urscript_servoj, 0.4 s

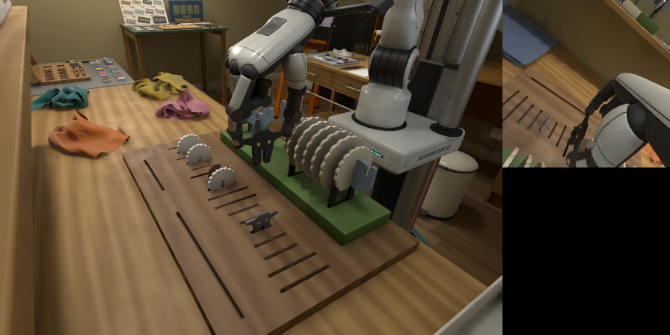R joints -20 5 106 -31 39 23, 638 183 181, 2 0 -100, 100 1 2, 52, tips 22 16 177, 21 116 178, 9 62 91, -14 59 81, -31 59 73. Torso joints 417. Camera 912 583 405, -45 -72 -52, -86 52 3
servoj([-0.3469, 0.0913, 1.8577, -0.5484, 0.6834, 0.4093])
rq_move(158)
set_thumb([0.022, 0.016, 0.177])
set_index([0.021, 0.116, 0.178])
set_middle([0.009, 0.062, 0.091])
set_ring([-0.014, 0.059, 0.081])
set_little([-0.031, 0.059, 0.073])
set_torso([0.417])

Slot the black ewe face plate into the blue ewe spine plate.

servoj([-0.2974, -0.1010, 1.9149, -0.4849, 0.8285, 0.2187])
rq_move(185)
set_thumb([0.023, 0.036, 0.175])
set_index([0.023, 0.096, 0.176])
set_middle([0.009, 0.062, 0.090])
set_ring([-0.015, 0.061, 0.080])
set_little([-0.030, 0.060, 0.072])
